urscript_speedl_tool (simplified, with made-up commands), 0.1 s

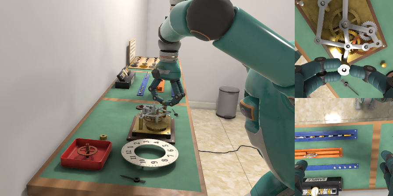R 124 143 1235, 0 100 0, -8 0 -100, 126, tips 0 -75 146, 12 74 147, -12 74 147. L 73 287 865, 0 100 1, -80 -1 60, 12, tips 0 17 130, 12 -12 130, -12 -12 130. Base. Camera 355, 1 30 96, 100 -5 0

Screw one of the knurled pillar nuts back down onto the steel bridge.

right: speedl(in_tool([0.000, 0.000, 0.000, 0.00, 0.00, 0.00]), a=5)
right: rq_move(0)
right: set_thumb([0.000, 0.000, 0.000])
right: set_index([0.000, 0.000, 0.000])
right: set_middle([0.000, 0.000, 0.000])
left: speedl(in_tool([0.000, 0.000, 0.000, 0.00, 0.02, 2.16]), a=5)
left: rq_move(255)
left: set_thumb([0.000, 0.000, 0.000])
left: set_index([0.000, 0.000, 0.000])
left: set_middle([0.000, 0.000, 0.000])
set_base([0.000, 0.000, 0.00])
